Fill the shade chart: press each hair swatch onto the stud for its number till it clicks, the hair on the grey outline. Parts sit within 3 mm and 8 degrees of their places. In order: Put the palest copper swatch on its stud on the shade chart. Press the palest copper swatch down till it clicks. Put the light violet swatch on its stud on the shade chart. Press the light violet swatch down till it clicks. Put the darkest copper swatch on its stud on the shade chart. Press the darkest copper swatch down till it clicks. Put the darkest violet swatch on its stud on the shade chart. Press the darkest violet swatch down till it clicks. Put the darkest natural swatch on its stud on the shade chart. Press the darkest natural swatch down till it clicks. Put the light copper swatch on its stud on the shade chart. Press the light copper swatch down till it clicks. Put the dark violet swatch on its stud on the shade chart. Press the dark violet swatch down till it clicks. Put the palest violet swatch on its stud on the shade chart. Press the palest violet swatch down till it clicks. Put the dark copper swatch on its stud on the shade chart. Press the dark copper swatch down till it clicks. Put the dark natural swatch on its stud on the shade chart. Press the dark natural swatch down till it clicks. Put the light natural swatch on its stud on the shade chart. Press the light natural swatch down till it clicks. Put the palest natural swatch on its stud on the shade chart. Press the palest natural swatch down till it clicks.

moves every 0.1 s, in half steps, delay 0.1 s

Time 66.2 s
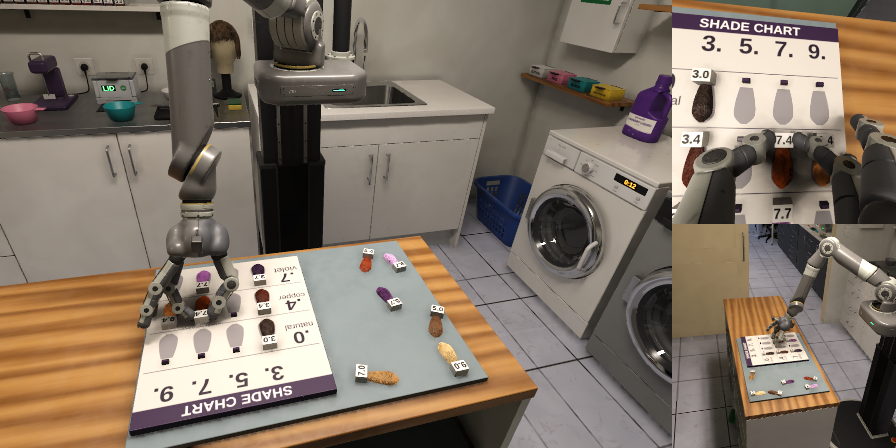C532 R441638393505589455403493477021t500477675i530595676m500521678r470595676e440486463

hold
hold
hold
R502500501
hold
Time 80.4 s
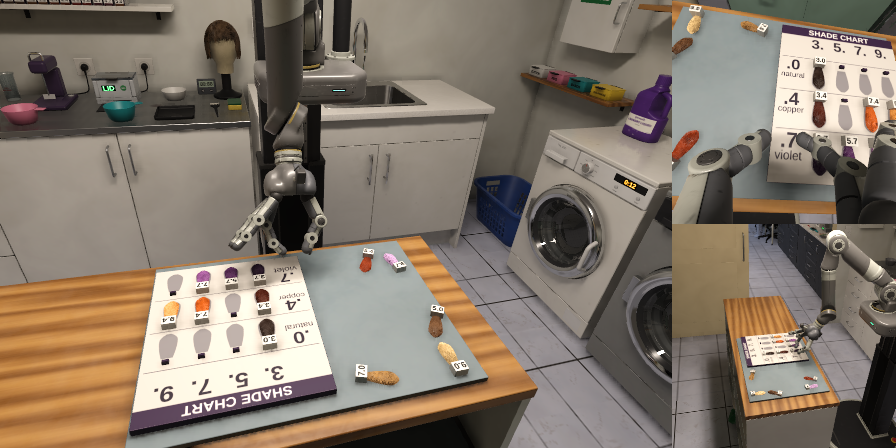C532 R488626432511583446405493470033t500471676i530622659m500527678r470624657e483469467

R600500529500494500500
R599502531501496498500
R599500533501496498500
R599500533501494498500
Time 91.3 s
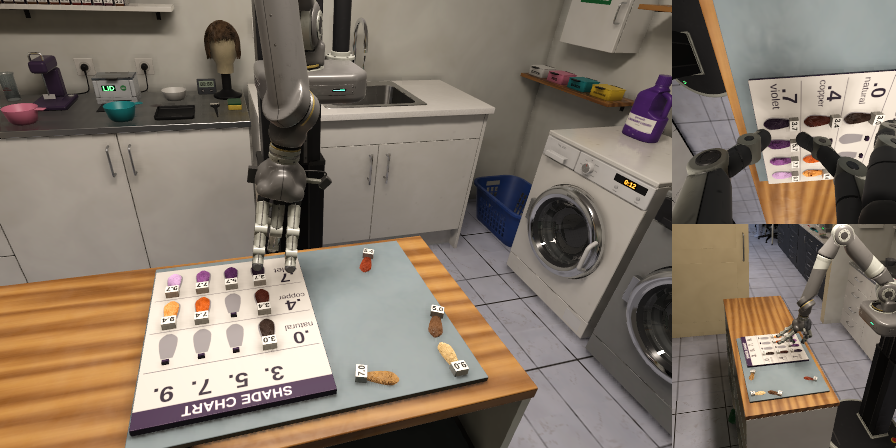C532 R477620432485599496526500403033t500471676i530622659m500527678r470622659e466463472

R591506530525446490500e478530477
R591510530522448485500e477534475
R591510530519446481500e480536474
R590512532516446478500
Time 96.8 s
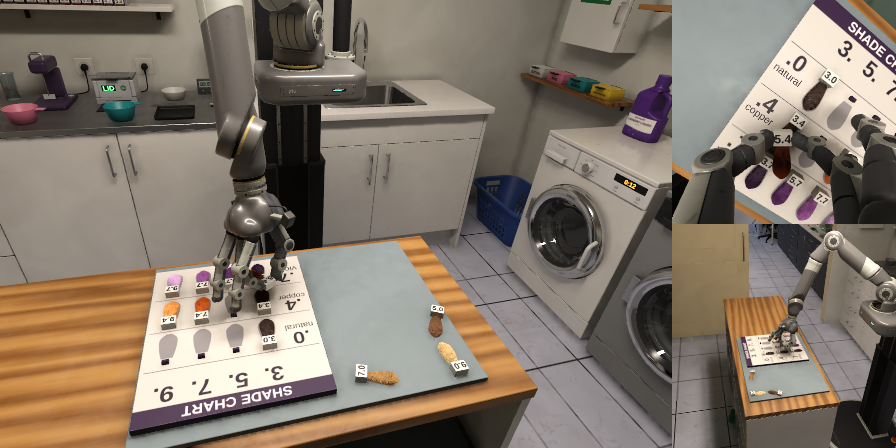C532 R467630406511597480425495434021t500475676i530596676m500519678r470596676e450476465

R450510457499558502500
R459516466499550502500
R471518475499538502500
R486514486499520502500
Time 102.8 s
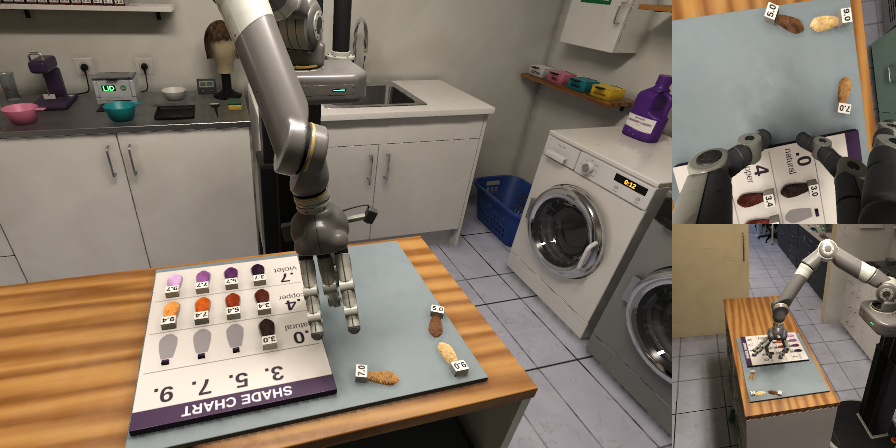C532 R508625397523597498509496401033t500471676i530621660m500527678r470623659e453488457

R592500505501442498500
R592500503501442498500
R592500503500442500500
R594502504500440500500e562548480
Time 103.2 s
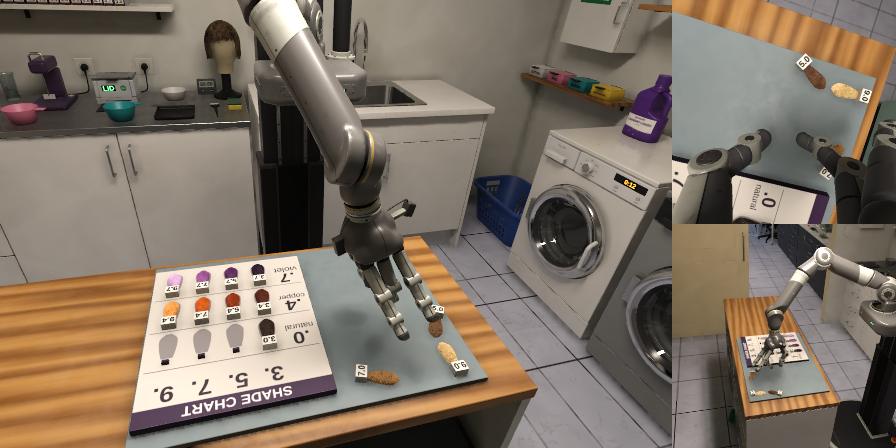C532 R531625398522597510557496418033t500471676i530621660m500527678r470622659e467499451

R594506506500440500500
R588520504500442500500
R582532504501444498500
R563538503501452498500
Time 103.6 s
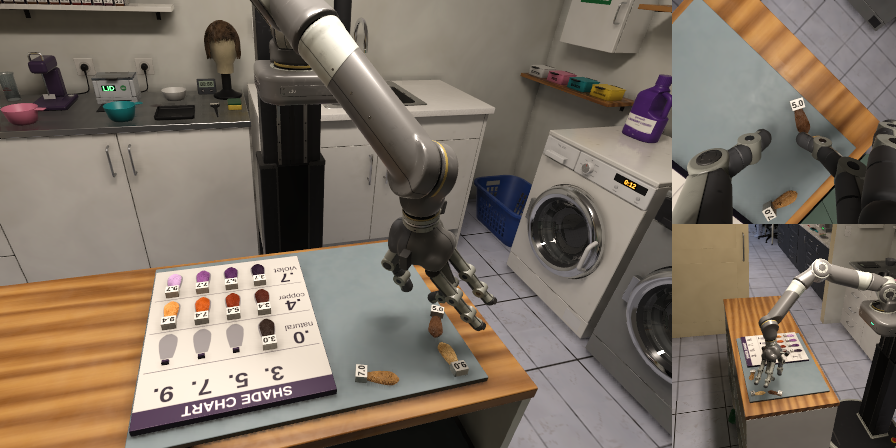C532 R548627399516597518585496448033t500471676i530621660m500527678r470622659e480508448

R540536501498462499500
R519524500498478499500
R504512499
R498504499
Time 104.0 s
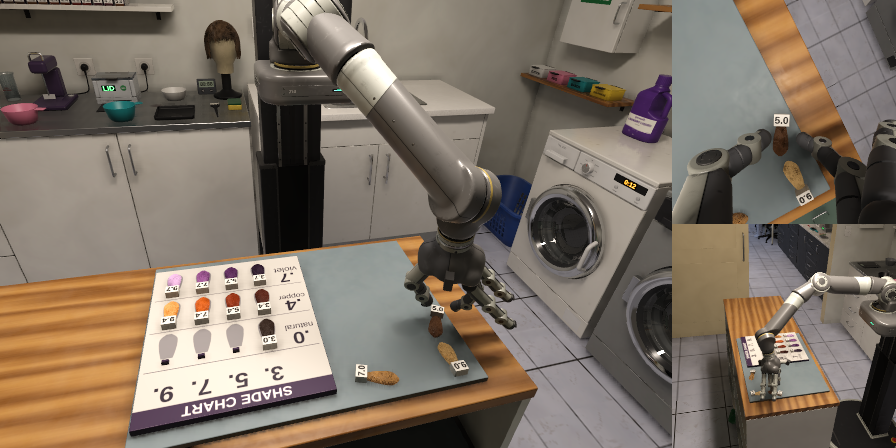C532 R559635400510597523597496475033t500471676i530621660m500527678r470622659e493520448

hold
R500500500
hold
R501502503
R501508515
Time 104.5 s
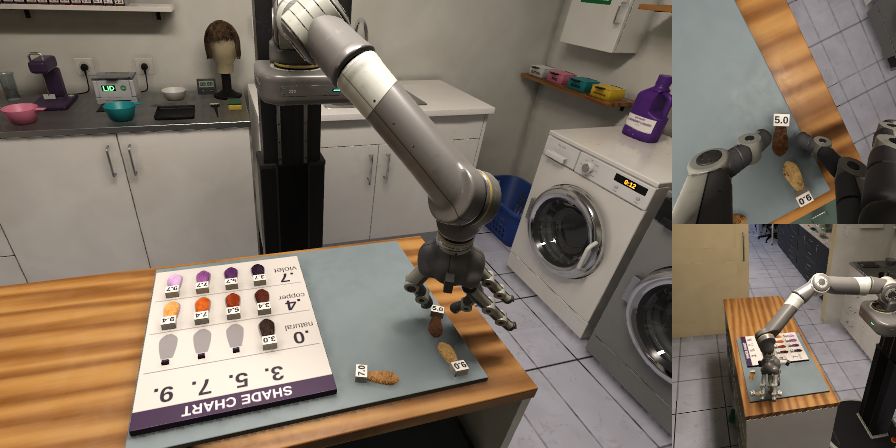C532 R558635400510597522597495475033t500471676i530621660m500527678r470622659e493520448

R503518529
R503528527
R503532516
R502526507
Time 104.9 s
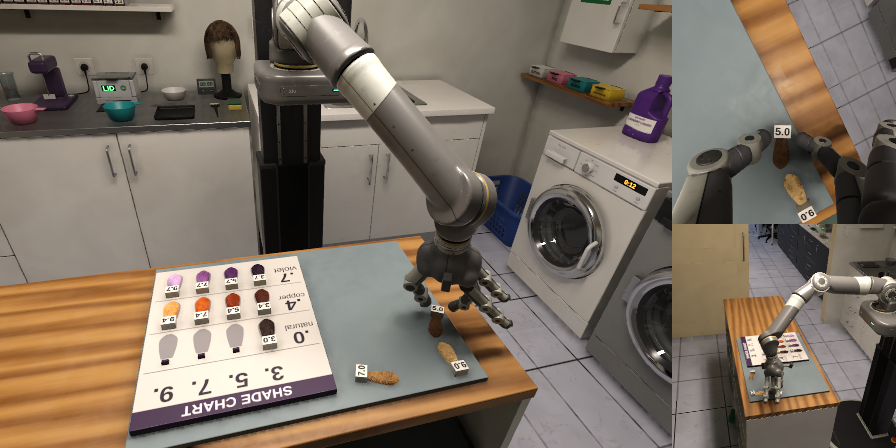C532 R559640405510597522597496475033t500471676i530621660m500527678r470622659e492521447

R500516500
R500508500
hold
hold
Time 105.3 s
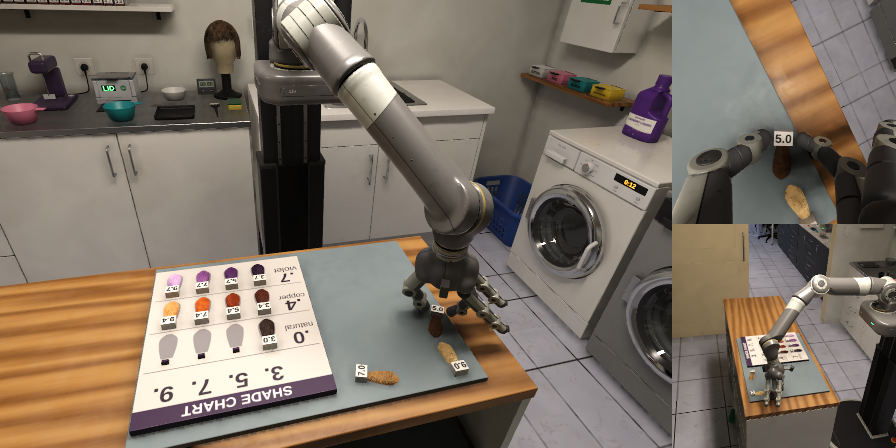C532 R559643405510597522597496474033t500471676i530621660m500527678r470622659e493522447

R500502500t500505500i500504497m500495500r500502498
R500500500
R500498500m500495500
R500494500t500505500m500495500
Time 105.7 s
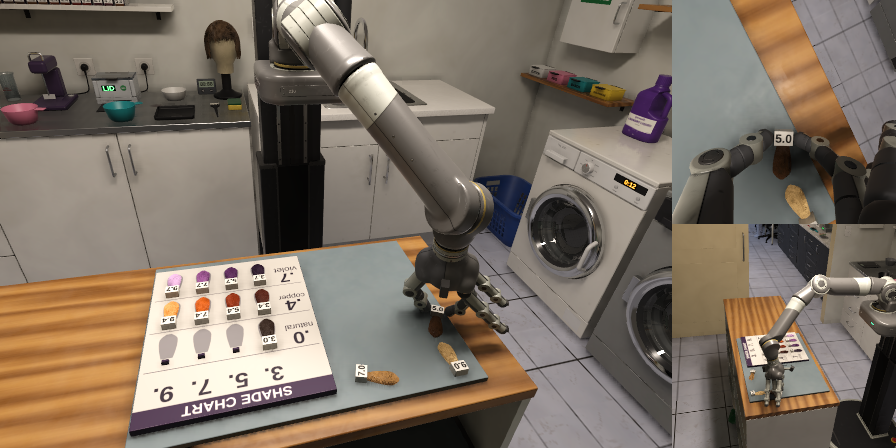C532 R559643405510597522597496475025t500474676i530624658m500523678r470621660e492522447

R500482500t500502500m500495500
R496468501500504500500t500503499i500499501m500495498
R479450495500518500500t500506498i500495505m500490496r500499500e464456500
R458442487500534500500t500509497i500493506m500485494r500495504e442444501
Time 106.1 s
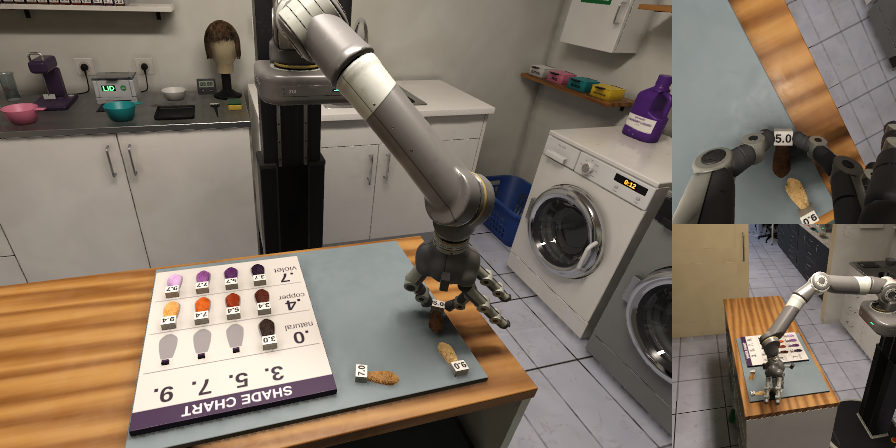C532 R558636405512597521595496469022t500476676i530623658m500521678r470620661e489516447

R437458480500548500500i500492507m500486495r500493506e431448503
R425480479500556500500t500510497i500491507m500486495r500494504e427460504
R421494478500558500500i500493505r500495503e430466507
R420498476500560500500i500494504r500496503
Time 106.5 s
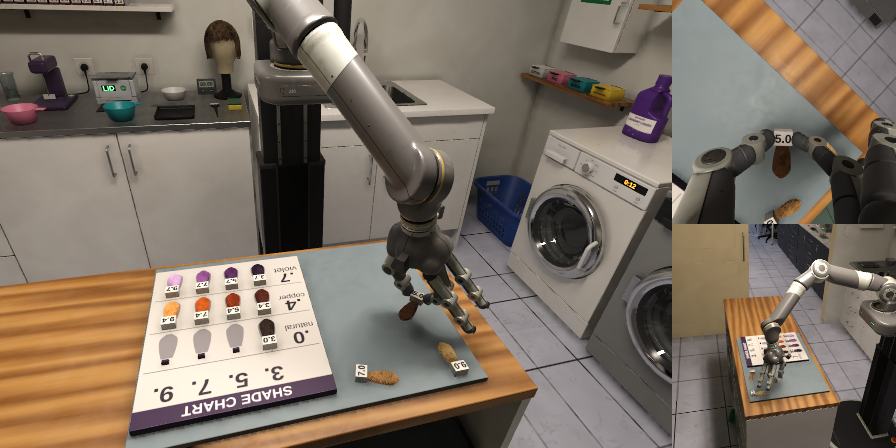C532 R542630400519597514574495433021t500476676i530612667m500520678r470610668e473505448

R419500477500560500500r500492505
R421500478500558500500i500496503r500494504
R421500476500558500500i500495503r500498501
R421500476500558500500i500496502r500498501
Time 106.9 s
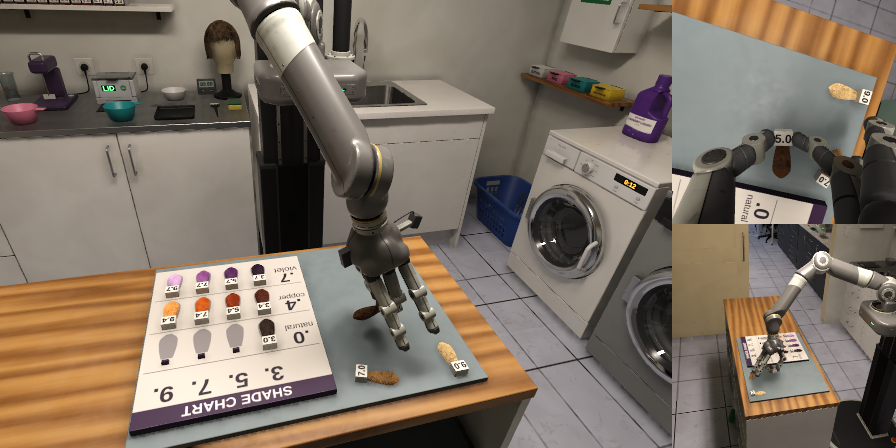C532 R524630394523597504536495407021t500476676i530607671m500520678r470605672e462499451

R421500478500558500500i500499500
R421500478499558502500i500498501r500497501
R423500477499558502500i500495502r500497501
R423500477500560500500r500497501e481480512
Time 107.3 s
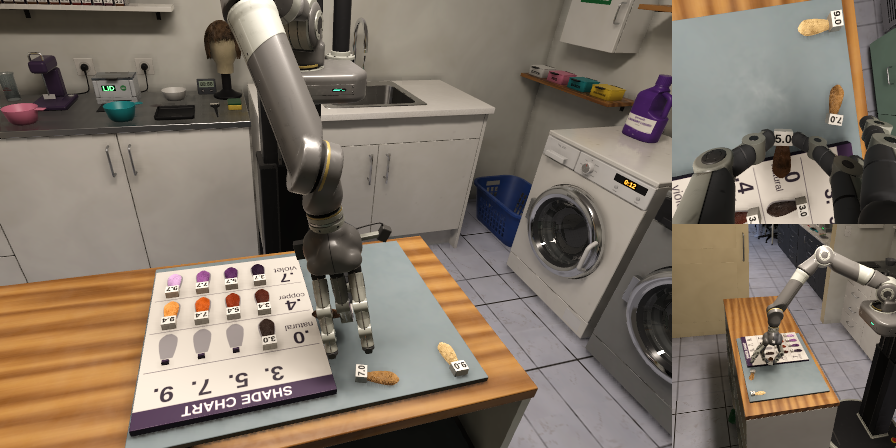C532 R506630389522597493491495400021t500476676i530603673m500520678r470601673e456493454

R421500476500560500500i500496502r500495502e485482512
R421500476499558502500i500495502r500495502e497480509
R423500477499558502500
R425498478499558502500
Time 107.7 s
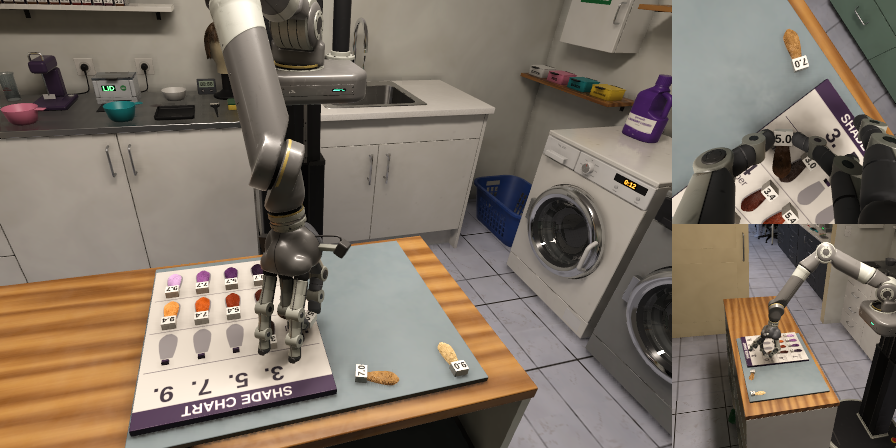C532 R489630384517597484448495415021t500476676i530596676m500520678r470596675e454489456

R423498477499558502500
R423500477499560502500
R424506475500560500500
R428510476500556500500
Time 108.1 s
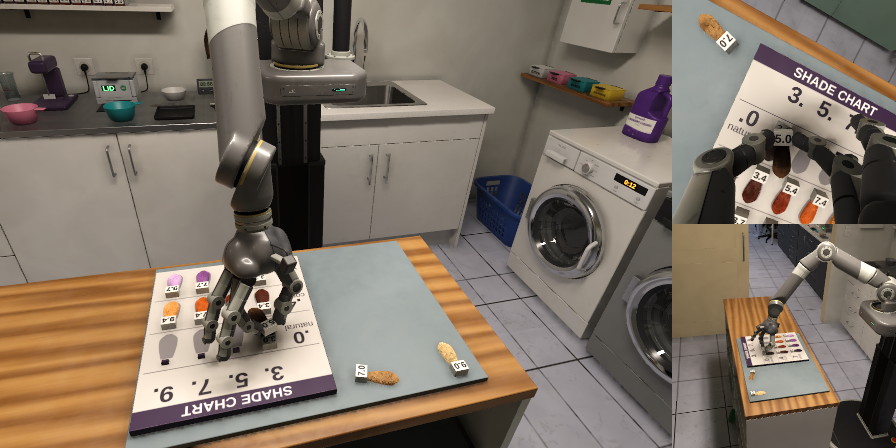C532 R473630379509597479418495443021t500476676i530595676m500520678r470596676e457487457

R441516481499548502500
R458518487499538502500
R481516493499520502500
R494510498499506502500
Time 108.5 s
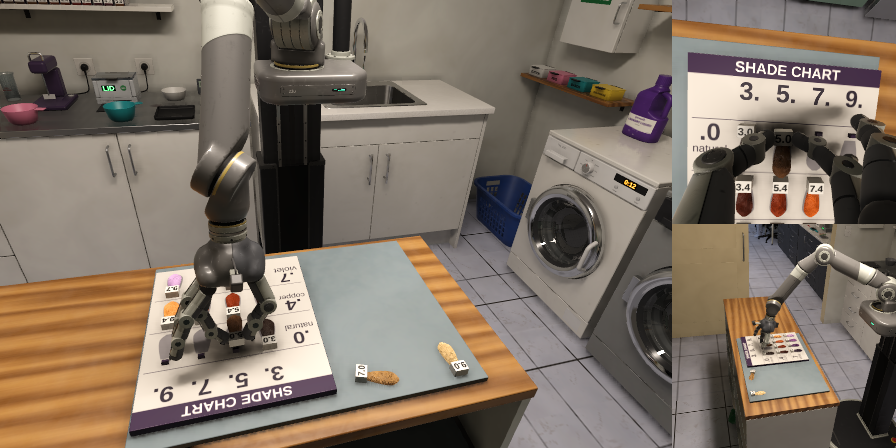C532 R461634375501597478404495474021t500476676i530595676m500520678r470596676e460490455

hold
hold
hold
R499508502
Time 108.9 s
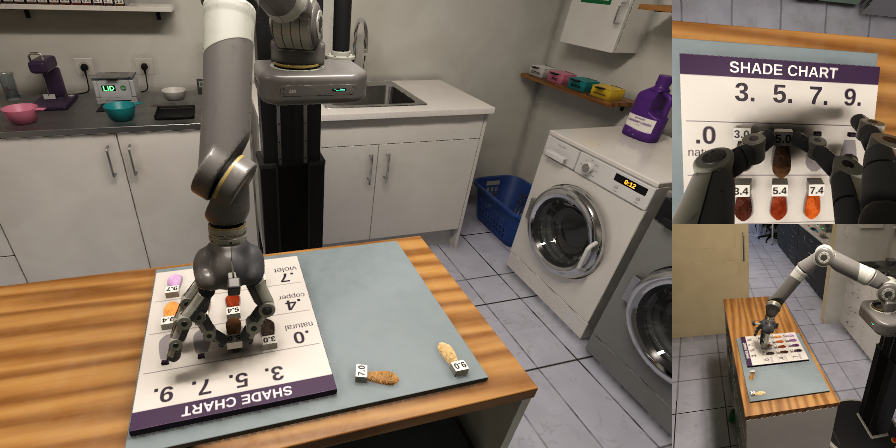C532 R461634375500597477403495475021t500476676i530595676m500520678r470596676e461491454

R499516504502498501500
R499518502
R500514500500500500500
R500508500
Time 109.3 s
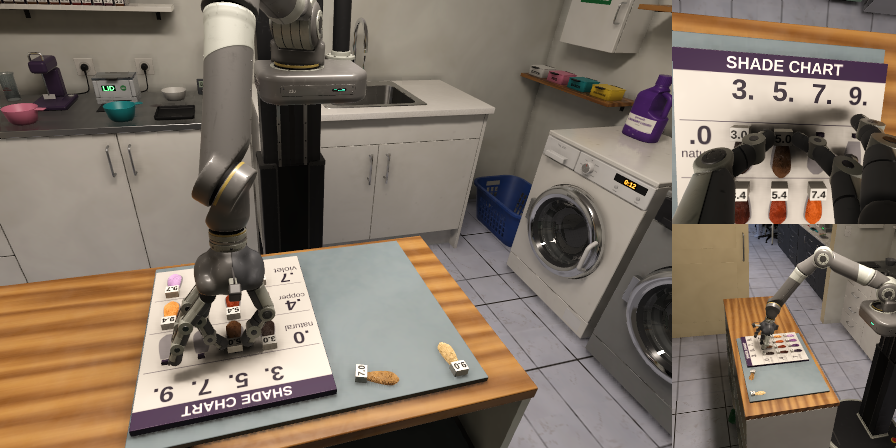C532 R461638375501598478404495474021t500476676i530595676m500520678r470596676e461494453

R497508501
hold
hold
hold
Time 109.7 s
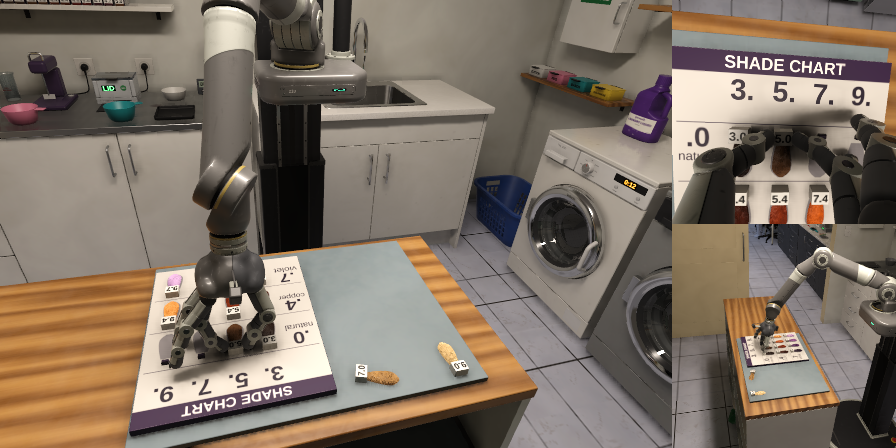C532 R461639375501598478404495474021t500476676i530595676m500520678r470596676e461495453

Rt500508498m500490497r500499501
R500502500t500503499m500497499r500499500
Rt500499500m500501500r500500499
Rt500498500m500502500r500501500
Rt500497500m500503500r500501500
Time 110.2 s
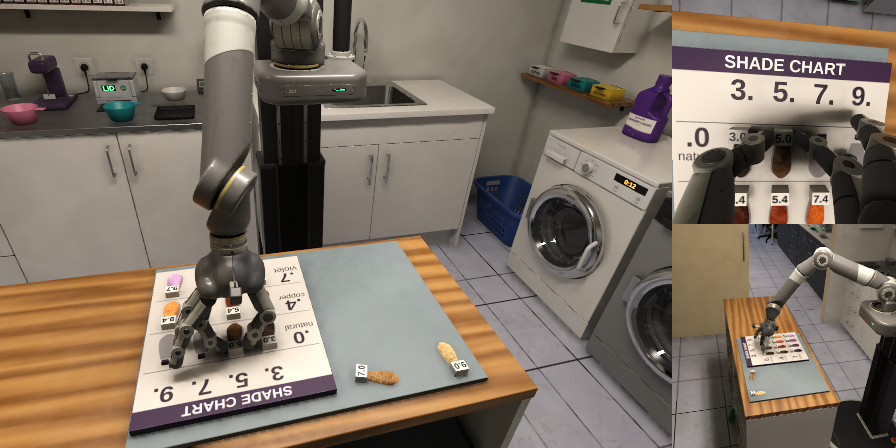C532 R461639375500598478404495474024t500475676i530595676m500522678r470595676e461495453

Rt500496500m500504500
R500494500
R500488500t500497500
R500478500t500499500i500512494m500502500r500512494
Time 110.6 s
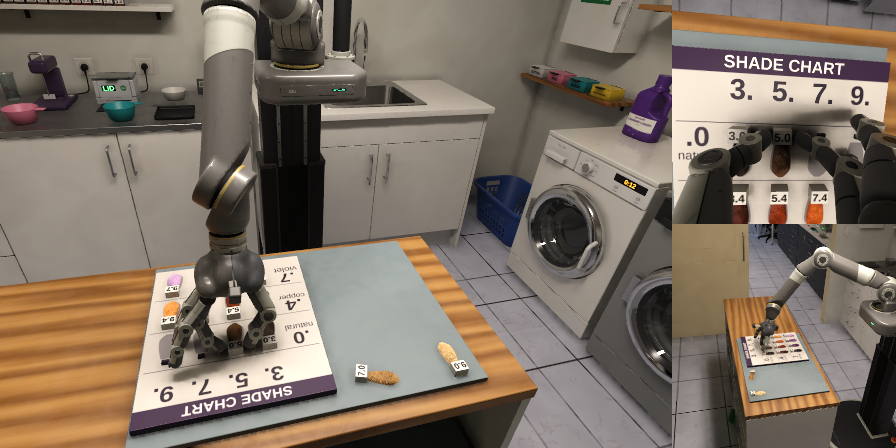C532 R461638375500598478404495474032t500471676i530595676m500525678r470596676e461494453

R498472499i500520489r500517491
R484476492i500520488r500519488
R469488485i500516489r500514490e471506503
R466500482i500511491r500512491
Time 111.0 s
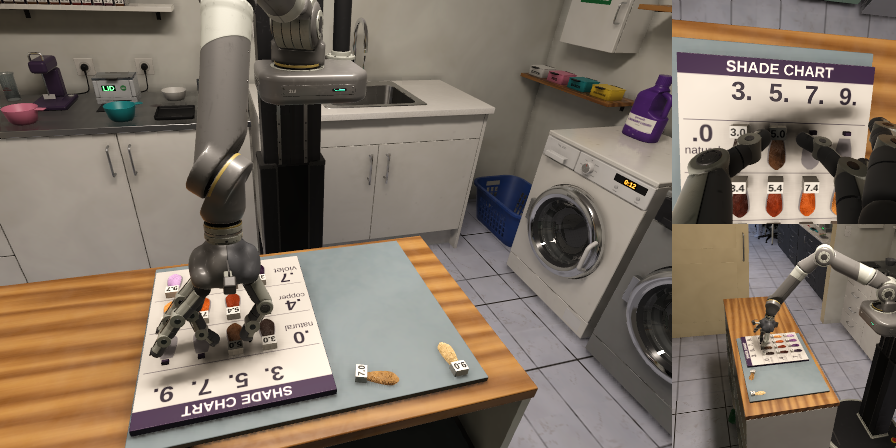C532 R458633373500598478404494474033t500470676i530617663m500527678r470616664e458492454

R472508488i500507494r500508493
R487516493r500505496
R498522499i500505496
R500526500
